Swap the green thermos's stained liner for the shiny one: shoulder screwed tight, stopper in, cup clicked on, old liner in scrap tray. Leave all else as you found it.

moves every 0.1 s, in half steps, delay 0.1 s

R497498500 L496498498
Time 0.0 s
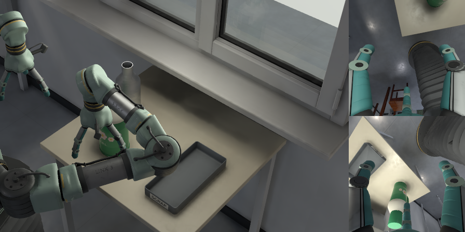C544 R456806539500600500406500534142t500418647i571541647m429541647e504770494 L389802595500600500594500466142t500582647i571459647m429459647e319748589

B500500496
B501500485
R497496497 L499498498 B503499470
B504499455
B505498443
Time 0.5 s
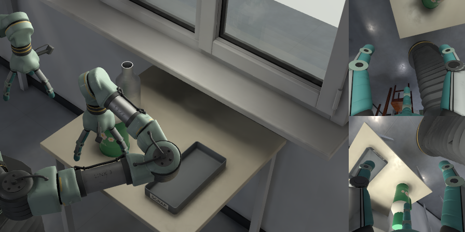C544 R459806534500600500408500539142t500418647i571541647m429541647e504770489 L396802594500600500592500461142t500582647i571459647m429459647e324748591

B506498434
B506497427
R499498498 B506498423
B506498423
B506498427
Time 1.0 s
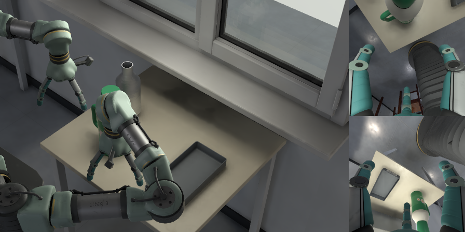C544 R473806511500600500421500561142t500418647i571541647m429541647e506770457 L427802585500600500579500439142t500582647i571459647m429459647e354748599

B506498434
B505498444
B504499456
B502499470
B501500485
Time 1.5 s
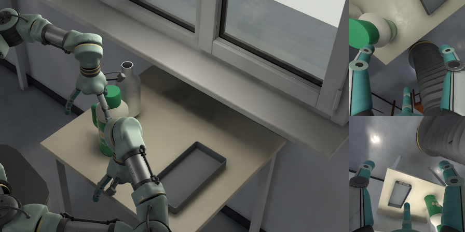C544 R480806489500600500435500576142t500418647i571541647m429541647e500770428 L450802571500600500565500424142t500582647i571459647m429459647e384748600

B505500495
B515501498
B528502495
B538503492
B545503490
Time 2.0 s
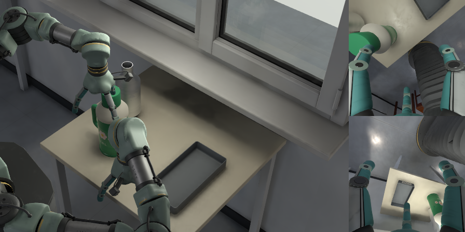C544 R485805491501600501437500577142t500418647i571541647m429541647e503770428 L457802574500600501563500423142t500582647i571459647m429459647e392748603

B547503490
B544503490
B537503492
B527502494
B515501497
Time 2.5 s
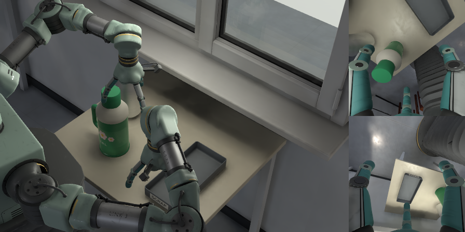C544 R502806503500600500439500579142t500418647i571541647m429541647e517770438 L477803587500600500561500421142t500582647i571459647m429459647e412748618

hold
hold
hold
hold
hold
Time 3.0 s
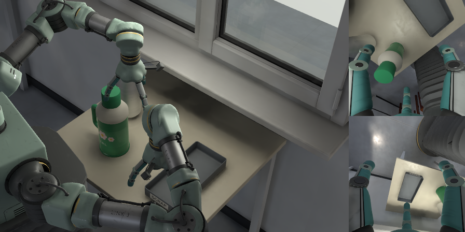C544 R503805503500600500439500580142t500418647i571541647m429541647e519770439 L478802587500600500560500420142t500582647i571459647m429459647e416747620

hold
hold
hold
hold
hold
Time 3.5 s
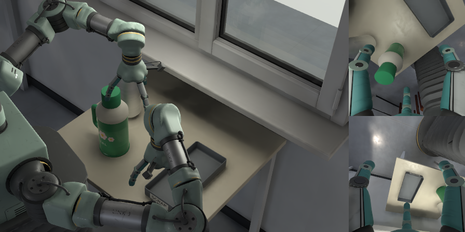C544 R504806504500600500439500580142t500418647i571541647m429541647e519770440 L478802587500600500560500420142t500582647i571459647m429459647e416748620

hold
hold
Rt500498499i502501499m498501499
Rt500490495i509505495m491505495
Rt500481488i518510489m482510489
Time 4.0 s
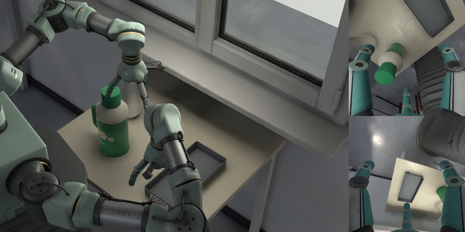C544 R504806504500600500439500580142t500417646i571541646m429541646e519770440 L478802587500600500561500420142t500582647i571459647m429459647e416748620

Rt500477483i521512484m479512484
Rt500482485i517510486m483510486
hold
hold
hold
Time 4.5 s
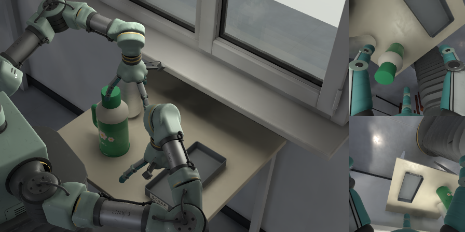C544 R504806504500600500439500580142t500392628i594554630m406554630e519770440 L478802587500600500560500420142t500582647i571459647m429459647e416748620

R495500504502498499500t500501501 Lt500499500i499501500m501501500
R495514525506488498500t500509508i491495506m509495506 Lt500491500i492505500m508505500
R495530552513476497500t500504503i496498504m504498504 Lt500488500i490506500m510506500
R491548584525462495500t500517509i477487515m523487515 Lt500489500i490506500m510505500
R488562605532452494500t500506505i496498502m504498502 Lt500492500i491505500m509505500
R480570618538448492500t500503503i500500499m500500499 Lt500494500i490505500m510505500
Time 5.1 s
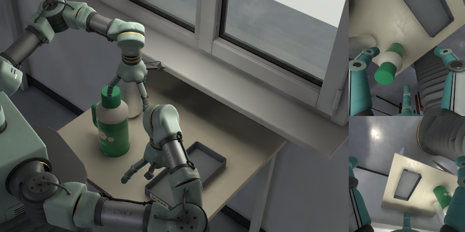C544 R503809510501600505432497573142t500399633i588551635m412551635e520774443 L478802587500600500560500420125t500571647i561465647m439465647e416748620

R472572621542446490500t500498501i504502497m496502497 L494494502500502500500t500495500i490505500m510506500
R465572622548446488500 L484482512500518500500t500495500i490505500m509506500
R459572622552446490500 L468470525500536500500t500493500i491506500m509506500
R453570620555448490500t500501500 L449472541500554500500t500492500i496502500m504502500
R444568616557448490500 L432482556500564500500t500492500i496503500m504502500
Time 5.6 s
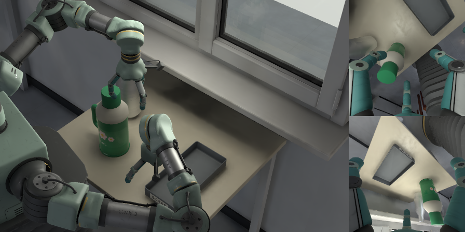C544 R499823534500595533411486543142t500402637i585549637m415549637e521790452 L477801589500600500555500416098t500562647i547472647m452473647e414746621

R439566613560450490500 L423498566500570500500t500492500
R432566611563452491500 L420510569500572500500t500498500i492505499m509505499
R428564607567454492500 L426516564500568500500t500480497i470517492m530517492
R423562603569456494500 L433518554498560501500t500498500i501500500m500499500
R419560599571460494500e430630505 L453512538498542501500m492496501
